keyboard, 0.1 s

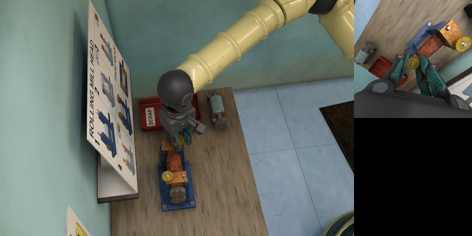R -29 940 548, 0 100 1, -82 0 -57, 27. Camera 1143, -3 84 55, 100 4 0

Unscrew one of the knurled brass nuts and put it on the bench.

> r1 q12 x11
